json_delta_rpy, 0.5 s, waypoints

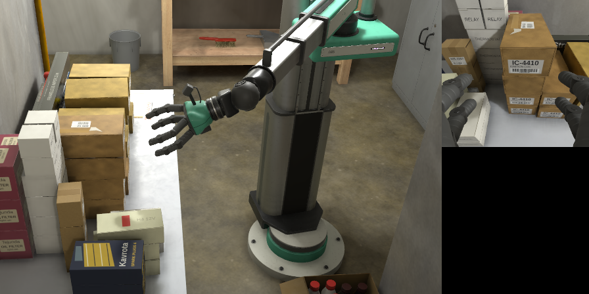R 658 -793 1201, -9 -92 -39, -100 9 0, 105, tips 18 -61 147, 18 60 147, -18 60 147, -18 -61 147. Camera 1831 -974 1962, -79 24 -56, 26 96 4

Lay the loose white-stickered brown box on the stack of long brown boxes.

{"done": true}
